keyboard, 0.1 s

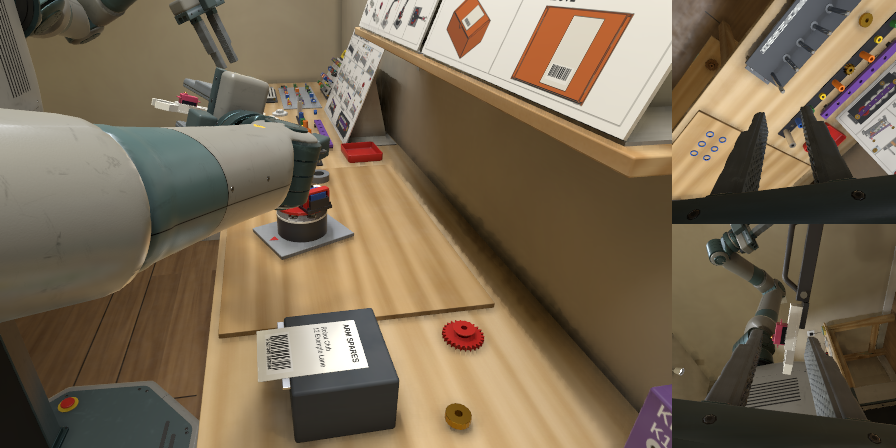R -197 154 622, -55 0 84, -28 94 -18, 46. L -277 186 1215, 37 93 6, 46 -24 85, 36. Camera 433, 0 47 88, 100 0 0

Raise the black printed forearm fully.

R> d8 s13
